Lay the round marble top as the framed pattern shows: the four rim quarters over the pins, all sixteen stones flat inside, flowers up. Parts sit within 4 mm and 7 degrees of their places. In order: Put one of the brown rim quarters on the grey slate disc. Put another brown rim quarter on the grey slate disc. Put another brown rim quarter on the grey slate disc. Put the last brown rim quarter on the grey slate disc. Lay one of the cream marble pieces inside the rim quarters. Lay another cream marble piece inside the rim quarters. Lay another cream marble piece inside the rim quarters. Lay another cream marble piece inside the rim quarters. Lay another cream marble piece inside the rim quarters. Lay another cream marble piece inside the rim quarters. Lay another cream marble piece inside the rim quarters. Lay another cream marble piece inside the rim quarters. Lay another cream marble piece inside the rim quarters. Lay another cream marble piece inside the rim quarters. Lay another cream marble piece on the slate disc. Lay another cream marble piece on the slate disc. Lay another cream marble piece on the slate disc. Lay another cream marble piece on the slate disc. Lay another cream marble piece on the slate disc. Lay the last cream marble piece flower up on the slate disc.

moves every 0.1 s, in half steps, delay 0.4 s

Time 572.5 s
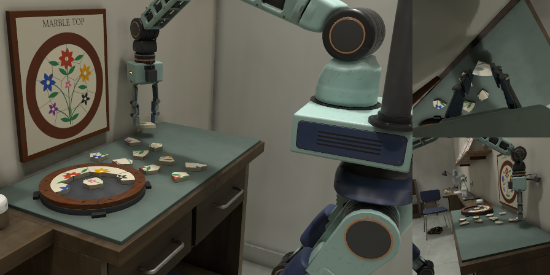C518 R455603598500600501582499557051e508491541

R503490386500466500500
R503490376498462498500
R502492372498458498500
R502494370498458498500
R504496372498460498500
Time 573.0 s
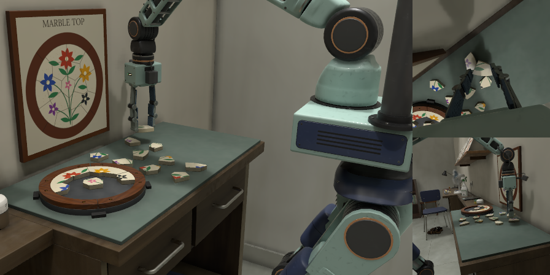C518 R456601581499600501569500572051e507481532

R502500370498458500500
R502502370500458500500
R502504372500460500500
R502506372498460498500
R504508372498460498500
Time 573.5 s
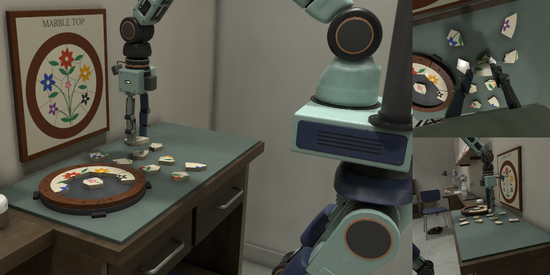C518 R457599546500600501536500593051e510467516

R503508376500462500500
R502508388500464500500
R502510409498470500500
R500510431498478500500
R499506455498486500500
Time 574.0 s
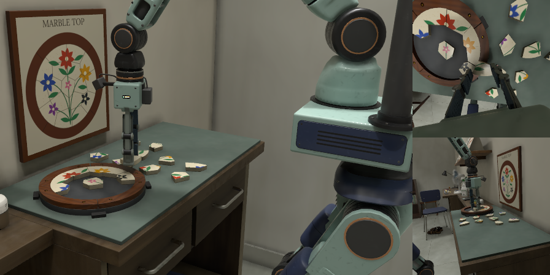C518 R458601511500600501499499600051e511462501

R499502473500492500500
R500502490
hold
hold
hold
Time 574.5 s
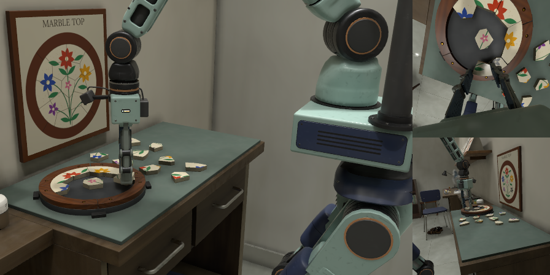C518 R458603491500600500477500597051e511462491

hold
R500502502
R500506502
R500510502
R500510500
R502510500500498500500
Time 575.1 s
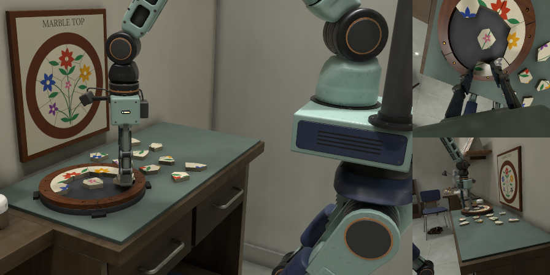C518 R458603490500600500476500597051e510462490

R504510501
R504506503500498500500
R502502500500498500510
R500500500500500500509
hold
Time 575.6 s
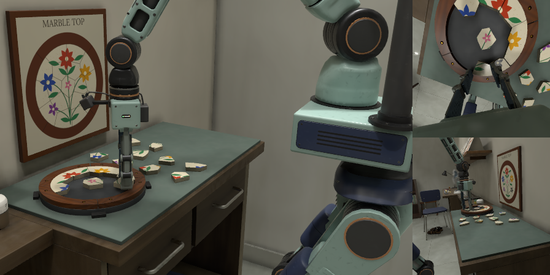C518 R458606491500600500476500597051e509463490

hold
hold
hold
R500492500
R502484502
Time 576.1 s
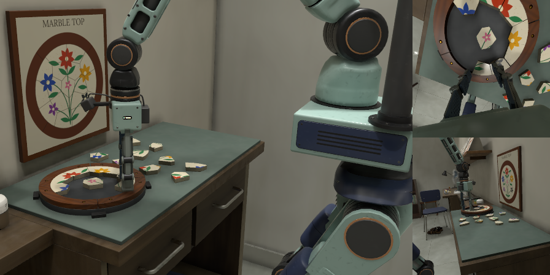C518 R459607491500600500475500597060e509464490

R502482521500502500500
R501484543500504500506
R500484569500506500500
R502484592500506500500
R502486609500508500500e508498553
R502490619500510500500e507504557
R502496623500510500500e504510562
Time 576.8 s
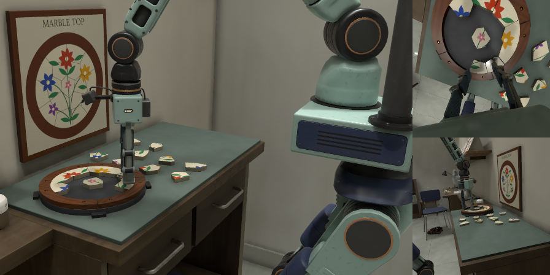C518 R459603495500600500477500597060e511462493

R502506621500510500500
R503512617500508500500
R501516604500508500500
R501518586502508500500
R501516566
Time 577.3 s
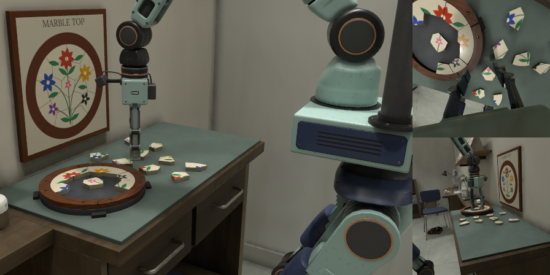C518 R459600524500600500484500599066e513462508

R501512543502502500500
R501508525502502500500
hold
R500500502
hold
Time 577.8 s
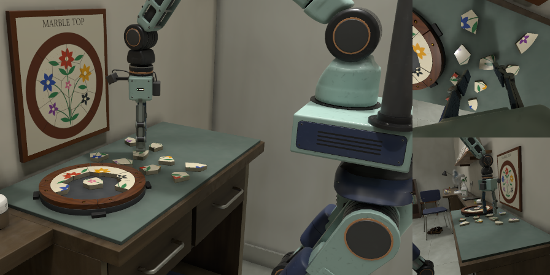C518 R459604550500600500491500600066e512468523

hold
R500514498
R500528498
R498530498
R498522500
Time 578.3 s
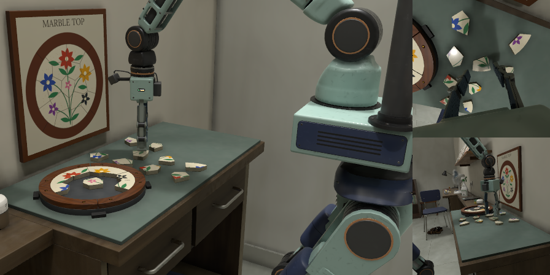C518 R459605553500600501492499600066e511470524

R500514500
R500508500
hold
hold
R500500500500500500483
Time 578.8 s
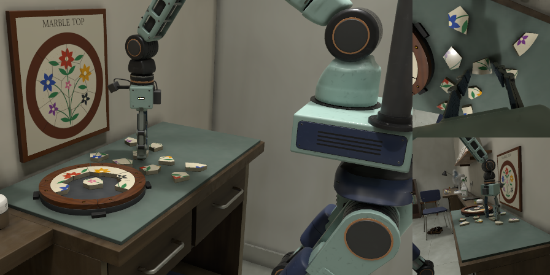C518 R459611553500600501492499600066e509473525

hold
hold
hold
hold
hold
R500492500500500500494
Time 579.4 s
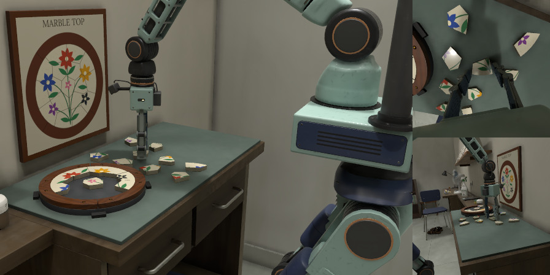C518 R459612553500600501492499600057e509474525

R500482500
R500472500
R500464500
R500466500
R500478500
R500490500
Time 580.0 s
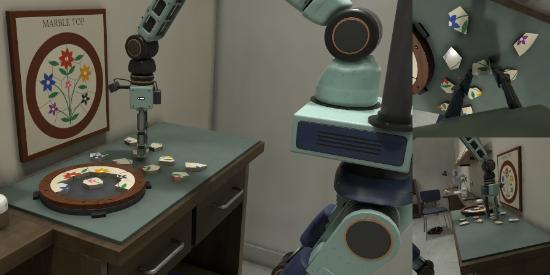C518 R459610553500600501492499600053e509473525

hold
hold
hold
R498496479498504500500
R497492456500510500500
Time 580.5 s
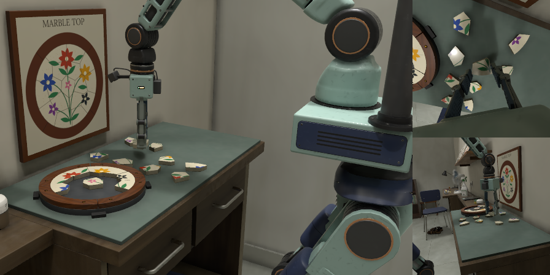C518 R459603553500600501492499600053e512468524

R494488431500516500500
R493488413500518500500
R491488396500522500500
R491490386500524500500
R489494382498524500500
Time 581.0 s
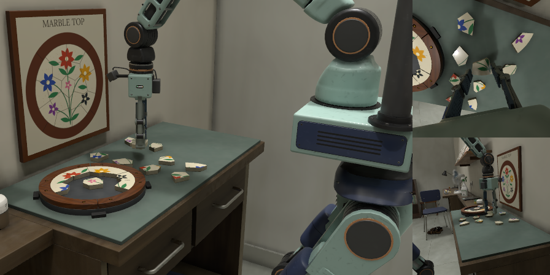C518 R459602549500600500495500600053e512467521

R489498383498526500500
R487502381498526500500
R489506382500526500500
R492510390500524500500e496508422
R492512398498522500500
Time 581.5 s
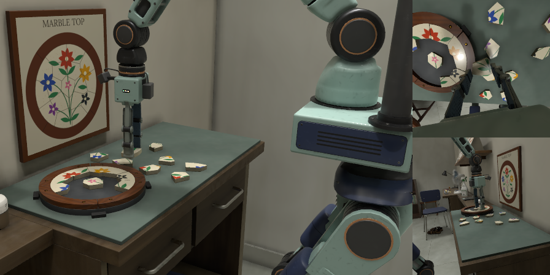C518 R457600521500600500516500599053e511462503

R492512417498516500500
R495510436500512500500
R496506458500508502500
R497504477498506502500
R500504492
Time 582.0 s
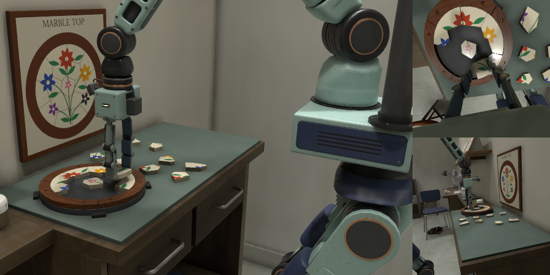C518 R454601490500600500539500592053e510463483

hold
hold
R500498500
hold
R500500500502500500500
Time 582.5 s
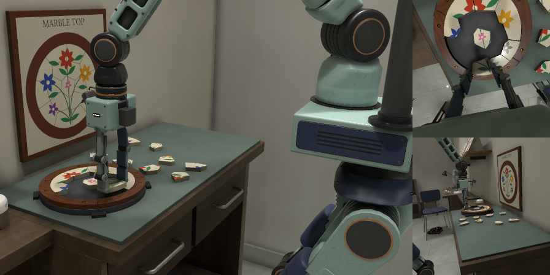C518 R453603480500600500546500589053e510465477

R500502500
R500506500
R500510502
R500510502
R500508500
R502508498
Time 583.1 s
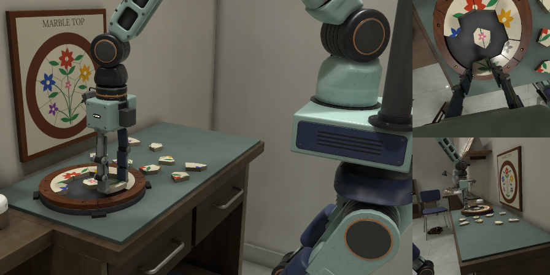C518 R453604480499600501546500589053e510465476

R504508499
hold
R502500500500500500510
R500500500500500500509
hold
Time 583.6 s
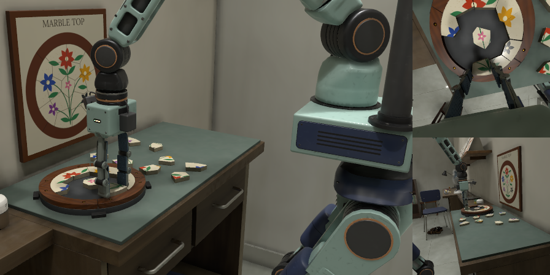C518 R454606480500600501546500589053e509467476

hold
hold
hold
R500492500
R504484503
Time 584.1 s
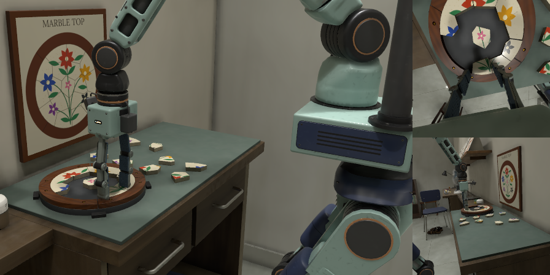C518 R454607480499600501546500589063e508467476

R513482515500508500500
R525484530500516500507
R539486549500526500500
R552484564498536500500
R562486576498542500500
R569488583500544498500
R570494586500546498500
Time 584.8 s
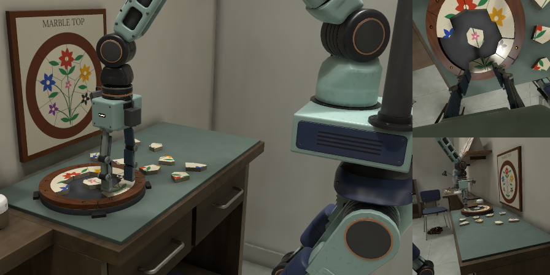C518 R457603483499600501551500586065e511463477

R570500586500548498500
R572504588500548498500
R570508586500546500500
R567514581500544500500
R561518574500540498500
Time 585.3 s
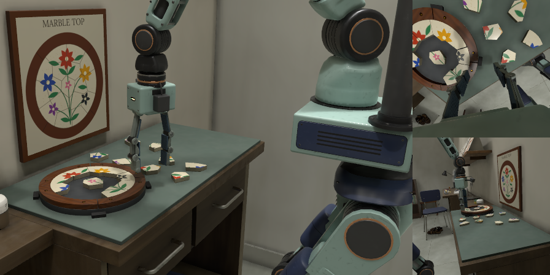C518 R473600504499600500580500561069e518455487

R551516561500534498500
R537514546500524498500
R524512531502516498500
R513508517502510500500
R507502507
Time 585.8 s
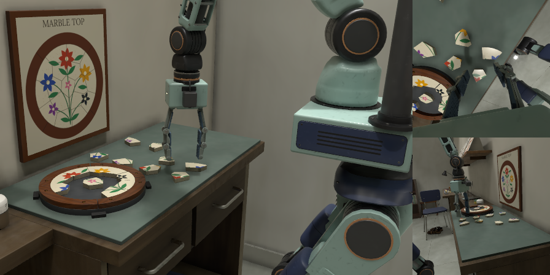C518 R492603526500600500598500522069e520453501

R502500502
hold
hold
R502514500
R502526502
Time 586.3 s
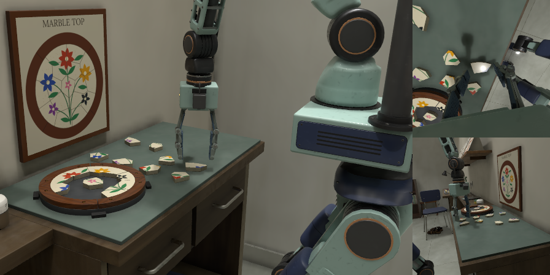C518 R498605534500600500600500508069e520454507

R502528502
R500520502
R500512500
R500506500
R500502500
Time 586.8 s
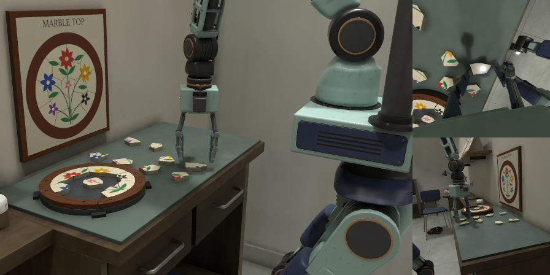C518 R498608534500600501600500508069e519456509

hold
hold
R500500500500498500483
hold
hold
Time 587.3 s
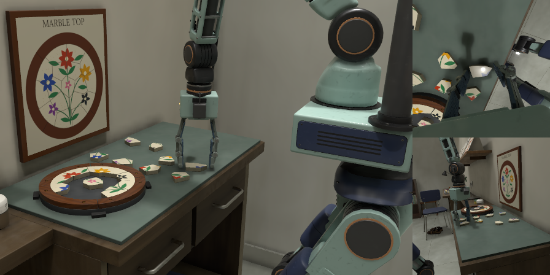C518 R498611534500600501600500508069e517458511

hold
hold
hold
R500498500500502500494
R500488500
R500478500
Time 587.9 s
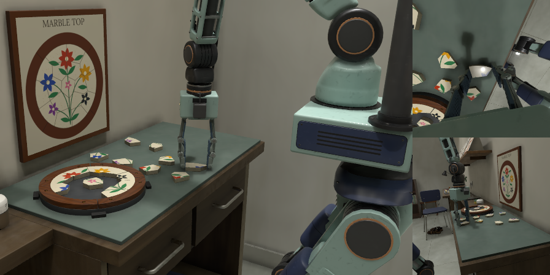C518 R498611534500600501600500509057e517458511

R500468500
R500464500
R500472500
R500484498
hold
hold
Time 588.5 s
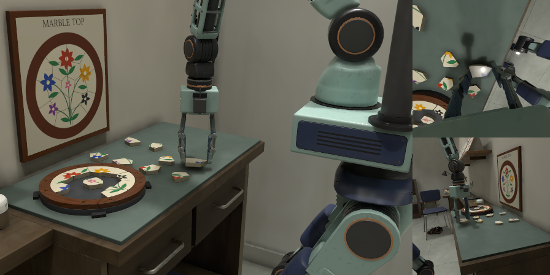C518 R498607534500600501600500508057e520455509

hold
R491498492500486500500
R479494481500472500500
R465492472500460498500
R456492465500448500500
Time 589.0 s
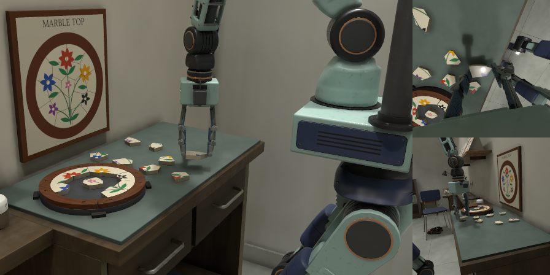C518 R498603534500600501600500508057e522452506

R448492457500436500500
R444492452500430500500
R441492451500428500500
R441494451500430502500e488508481
R441496451500428502500e487510483
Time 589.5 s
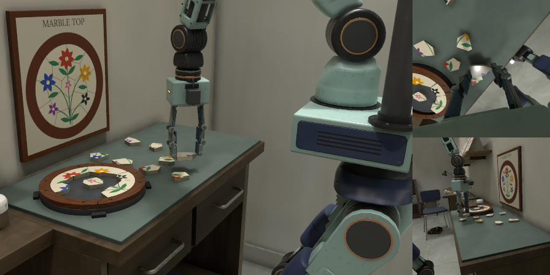C518 R490601527500600500591500542057e521452503

R443496450500428500500
R443496452500430500500
R441498451500428502500
R441500451500428502500
R440500453500428500500
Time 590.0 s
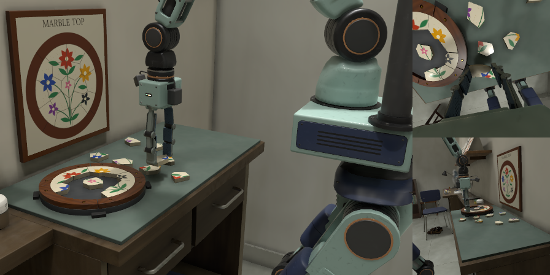C518 R474600514500600501543500590057e518454497

R441502451500428500500
R443504452500428502500
R443504452500428502500
R441504451500428502500
R441506451500428500500
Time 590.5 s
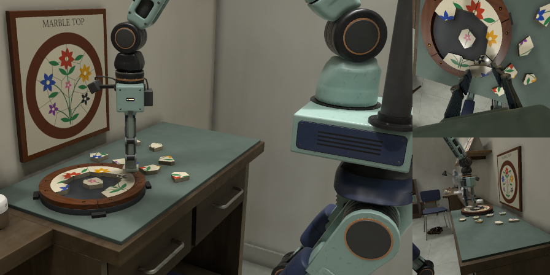C518 R456600499500600500470500595057e512461496

R443508452500430500500
R444508454500434502500
R450508457500438502500
R460508465500448502500
R469508473500460502500
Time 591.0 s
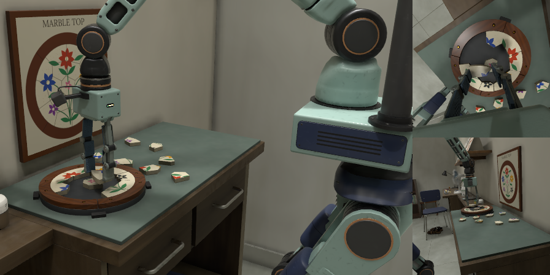C518 R442601487500600500420500560057e506468496

R479504483500476502500
R488502489500486500500
hold
hold
hold
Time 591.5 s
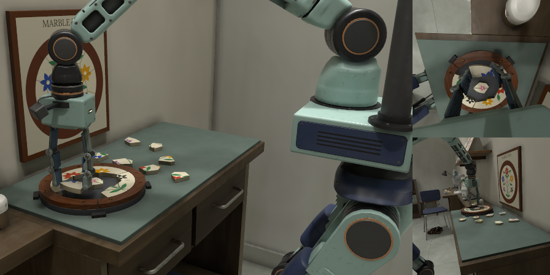C518 R431603477500600500401500516057e499479496

R500500500
R500504500
R500508500500498500500
R500510500
R500510500
R498510500500502500500
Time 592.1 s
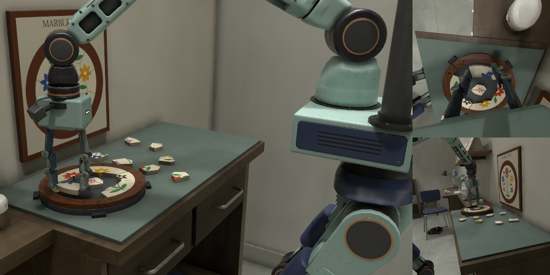C518 R430603476500600500401500512057e498480495

R496508497500504500500
R496506497
R498502500500500500510
R500500500500500500509
hold
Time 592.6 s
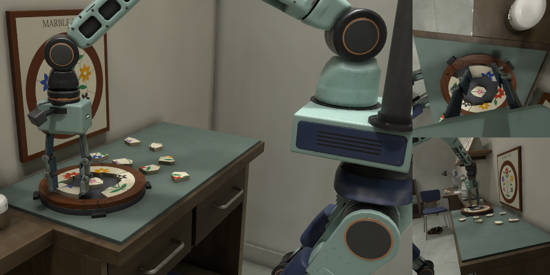C518 R430606476500600500401500512057e497482495

hold
hold
hold
R500494500
R501488504
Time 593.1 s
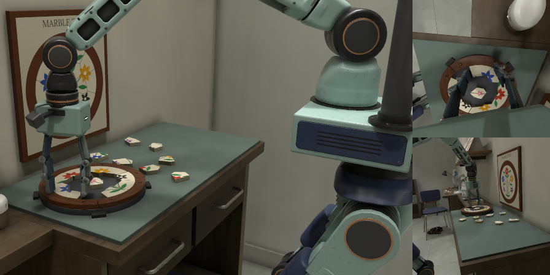C518 R429607476500600500401500513066e497483495

R504486521500506500500
R507488544498512500503
R511488574498518502500
R517486597498524502500
R520486612496530499500
R522488625496532499500
R523492629498534502500
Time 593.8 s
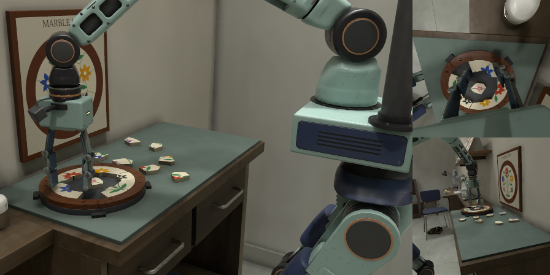C518 R430604481500600499401500517067e498480497

R523492629498534502500
R523496627496534501500
R521498629498532502500
R522502631498534502500
R523504629498534502500
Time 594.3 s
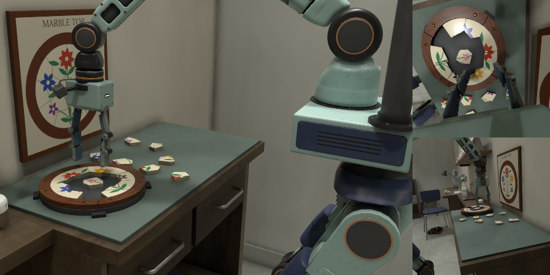C518 R436601515498600497411499546069e506474517

R523508629497534504500
R522510623499532504500
R521512619500530502500
R518514612500528502500
R514514591500524502500
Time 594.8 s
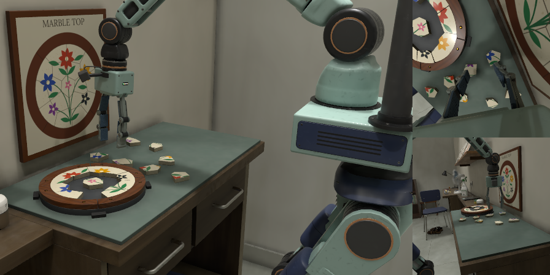C518 R441601546495600495428500570069e510476531

R513512568500518502500
R507508544500512502500
R505506526502506502500
R502502511502502500500
hold
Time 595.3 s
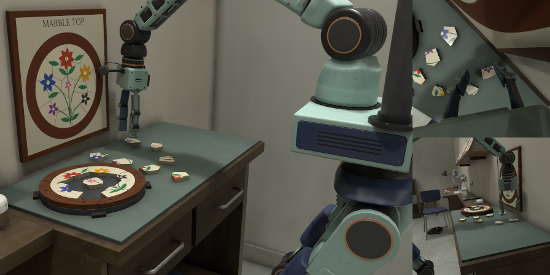C518 R446604577492600495449500586069e514484545

hold
hold
R498514498
R498528498
R500530498
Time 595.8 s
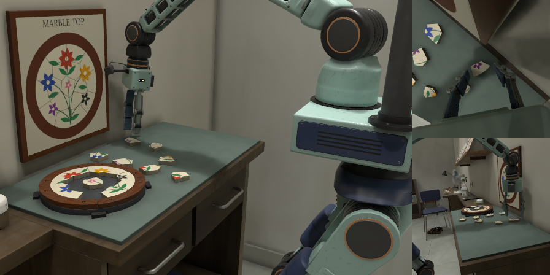C518 R447605583491599495455500589069e515486548

R500524498
R500514498
R500508500
hold
hold
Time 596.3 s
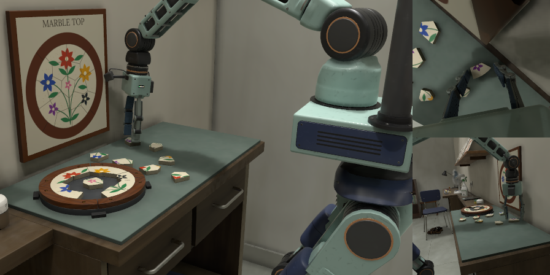C518 R447610583491599495455500589069e514489548

R500500500500500500483
hold
hold
hold
hold
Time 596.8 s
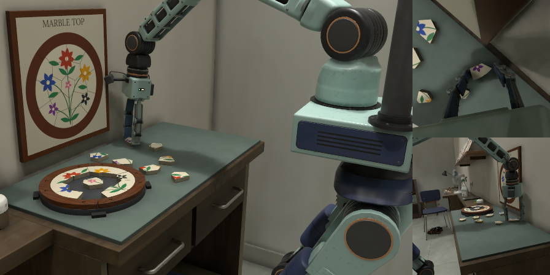C518 R447612583491599495455500589069e514490548

hold
R500498500500500500494
R500490500
R500478500e502484492
R500466500e502478490
R500462500e506476491
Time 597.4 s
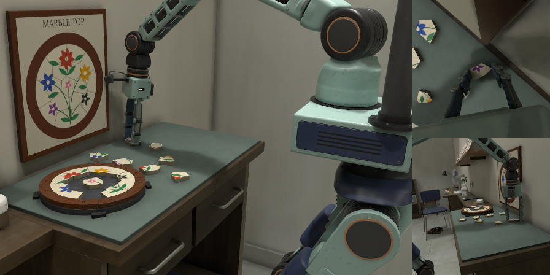C518 R447612583491599495455500589056e514490548

R500472500
R500484500
hold
hold
hold
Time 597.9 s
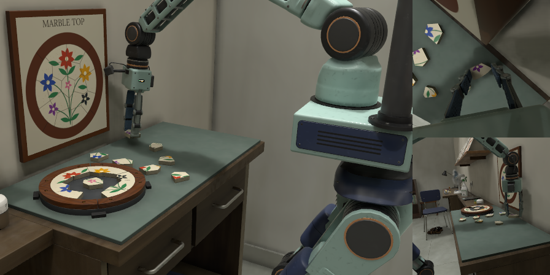C518 R447605583490599496455500589056e515486547

R498498479500512500500
R499494457500524502500
R497490434500538500500
R496488418500548500500
R494490401500558500500
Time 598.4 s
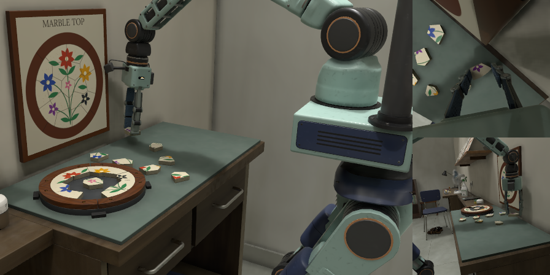C518 R447603581490599495458500591056e515484545

R494490389500564500500
R495492385498566500500
R495494385498566500500
R496496387498566498500
R495498387498566498500
